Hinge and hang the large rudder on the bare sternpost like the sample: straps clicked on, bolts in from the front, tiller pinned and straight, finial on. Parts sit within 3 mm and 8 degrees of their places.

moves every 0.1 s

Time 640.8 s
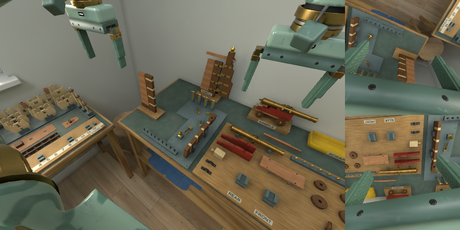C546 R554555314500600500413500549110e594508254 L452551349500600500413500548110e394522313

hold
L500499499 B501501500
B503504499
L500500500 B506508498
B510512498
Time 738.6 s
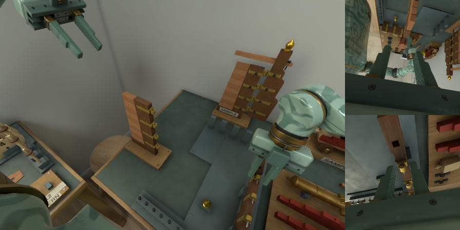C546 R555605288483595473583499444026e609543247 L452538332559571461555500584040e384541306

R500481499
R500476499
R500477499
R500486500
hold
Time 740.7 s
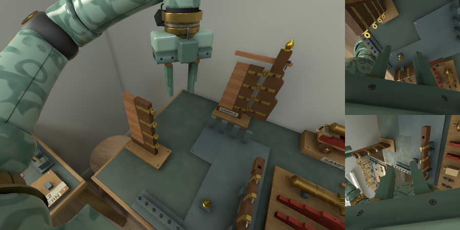C546 R586549284437568538565573477026e627539198 L506559320501600493597501522040e435531332

R528455495514503519500 L550524488504519500500
R525458496512503518500 L548528488498518499500
R521465496510503515500 L547530487494518499500
R515474497507502511500 L547531486492518499500
R510483498504501508500 L547531485492518499500
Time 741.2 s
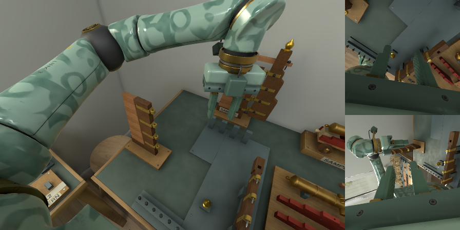C546 R597531282425542552543590490026e627541190 L531574313497599487599501489040e460536331

R505492499 L547531486492518500500
R501497500 L546531487492518500500
L546531487493518501500
L545531486493517501500
L541531487493516502500
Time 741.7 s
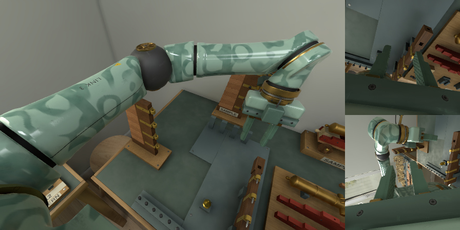C546 R598530282425540552541591490026e627541190 L555590305488597477590501457040e486542321

L535530488494514502500
L525529490496510501500
L514526491498506500500
L505519495499503499500
L500512497
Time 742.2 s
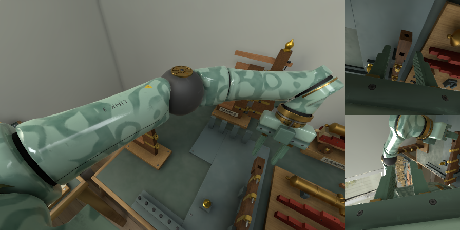C546 R598530282425540552541591490026e627541190 L564603300482595474583500445040e501547308

L499506499
hold
hold
hold
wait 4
L498506497
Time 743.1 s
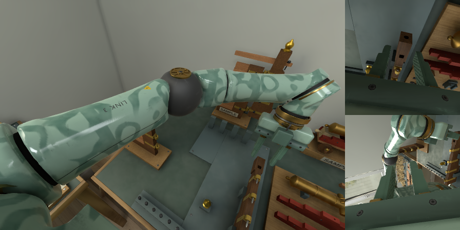C546 R598530282425540552541591490026e627541190 L564604300483595474583500445040e501548308

L496514493
L495521491499499500500
L495523490e495520502
L496522491e496519501
L496519493
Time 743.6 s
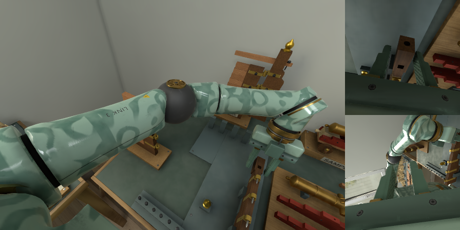C546 R598530282425540552541591490026e627541190 L562614296483595473584499446040e499556309

L497512496
L498506498
L499502499
hold
L500500499
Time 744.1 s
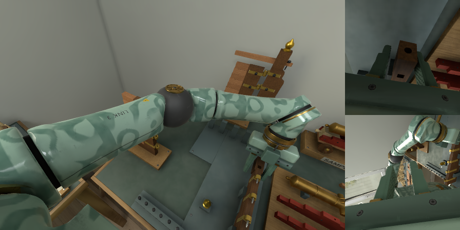C546 R598530282425540552541591490026e627541190 L561617295483595473584499446040e498559309

L500499499500500500460
hold
hold
hold
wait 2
L499494500
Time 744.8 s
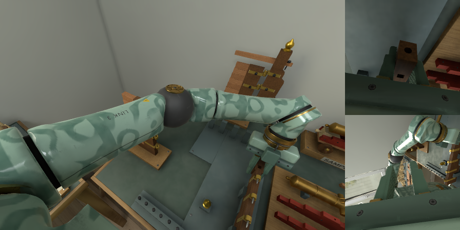C546 R598530282425540552541591490026e627541190 L561617295483595473584499446022e498559309

L499490500
L500487499
L500486499
L500486499
L499483500
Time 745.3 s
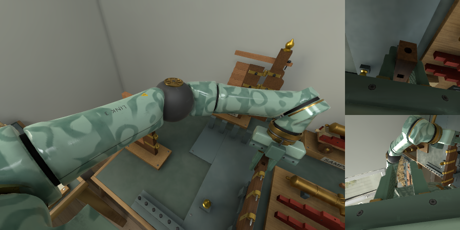C546 R598530282425540552541591490026e627541190 L561611295484595474584499446022e498555310

L497477500500501500500
L495471501501503499500
L491468502504507497500
L486468503507511495500
L483471505509513492500
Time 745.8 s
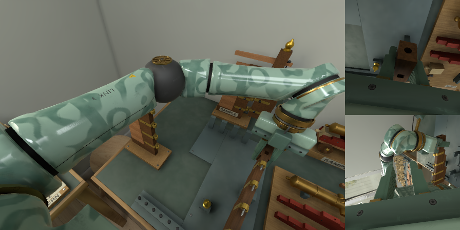C546 R598530282424540552541591490026e627541190 L558598296487597482578499438022e493546316

L480473506510515490500
L480473505510516489500e471487519
Re500497498 L480473505510516489500
L480473505510516488500
L480473505509516488500
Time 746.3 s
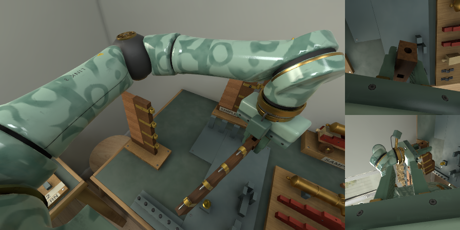C546 R598529281425540552541591490026e627539189 L547582299510599505554499416022e477538325

L481472504507516487500
L481474503506517486500
L481474503506517486500
L481474503505516486500
L481475502504516485500
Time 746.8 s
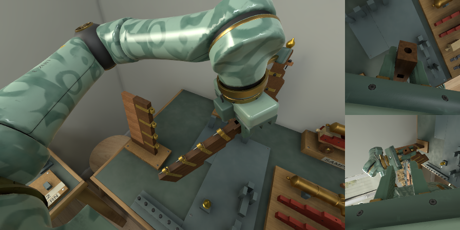C546 R598529281425540552541591490026e627539189 L537569302539592509526499404022e457536332

L481479501503516485500
L480483501502516485500
L480485501502516485500
L480486500501516484500
L480487499499517484500
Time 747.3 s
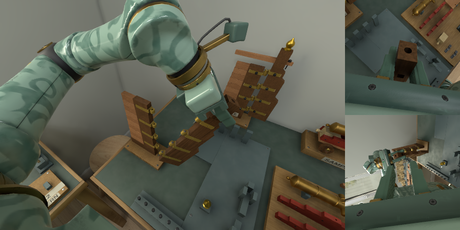C546 R598529281425540552541591490026e627539189 L527561302566575497496499400022e432545333

L480487499498517485500
L479487500498517485500
L479487499497517485500
L479487498496516485500
L478486498494516485500
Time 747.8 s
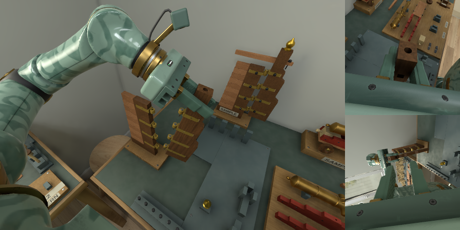C546 R598529281425540552541591490026e627539189 L516554302580552471466499406022e409557325

L478487498494517486500
L478488500494515488500
L479490502494513490500
L479493504496509493500
L479496507498506495500
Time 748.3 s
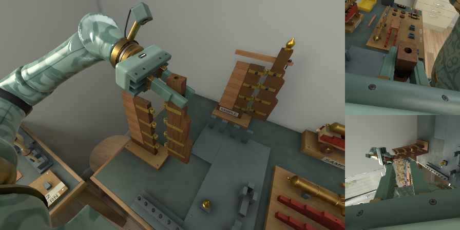C546 R598529281425540552541591490026e627539189 L505548303580532449447499415022e398562316

L481498508499503498500
L485500508
L489501506
L493500504
L496500502
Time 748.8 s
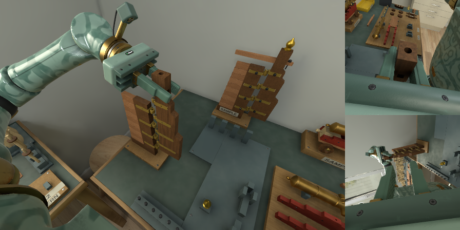C546 R598529281425540552541591490026e627539189 L499549307579531447445499416022e392560313

hold
L500499499
hold
hold
L498501500500501499500
L496503501
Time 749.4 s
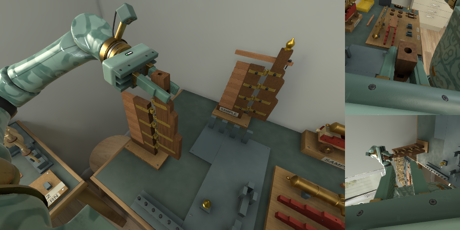C546 R598529281425540552541591490026e627539189 L498549307579530447444499417022e392560312

L495503501
L495502501
hold
L499500500
L500500500500501500500
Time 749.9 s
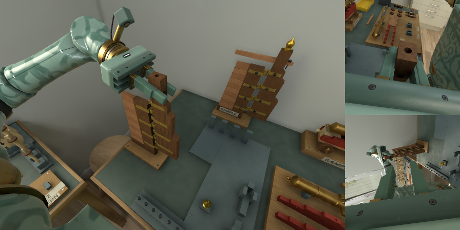C546 R598529281425540552541591490026e627539189 L497550308579530447444499417022e390560311

hold
hold
hold
L499499499501499500506
L499500499
L499502499
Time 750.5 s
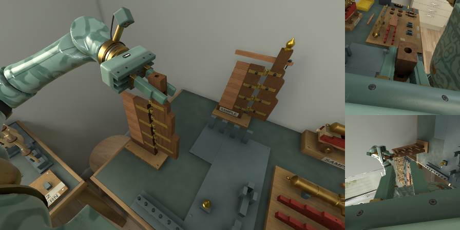C546 R598529281425540552541591490026e627539189 L497551308579531447444500417022e390560311

L499505499
L499506500
L499505500
L500503500
L500501499
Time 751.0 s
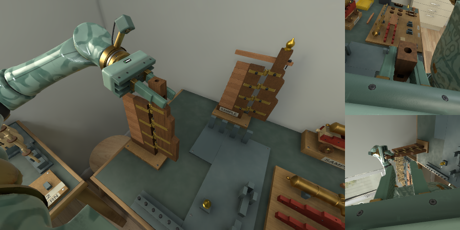C546 R598529281425540552541591490026e627539189 L497553308579530447444500417022e390560310

hold
hold
L499502500500500500508
L499504500
L499505500
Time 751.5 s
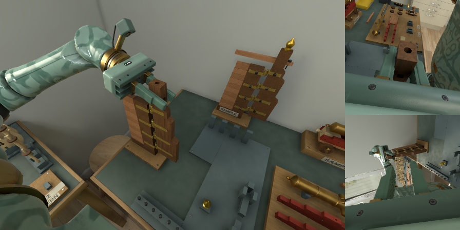C546 R598529281425540552541591490026e627539189 L497555308579530447444500417022e389560310

L500505499
L500503499
L499501499499500500500
L499500500
hold
hold
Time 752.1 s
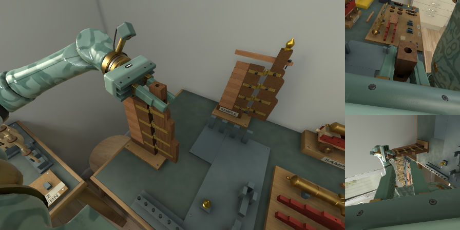C546 R598529281425540552541591490026e627539189 L497556308579530447444499417022e389561310

L500500500
L501500500 B499501500
L503500501 B498501501
L504500502 B497502501
L505500502 B496502501
L506500502500500500500 B495503502
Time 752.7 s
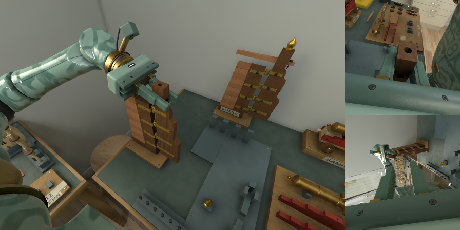C546 R598529281425540552541591490026e626539189 L498556308579530447444499417022e391562311

L507500503 B494503502
L507500503500501500500 B493504502
L508500504 B493504502
L510500504 B492505503
L511500505 B491505503
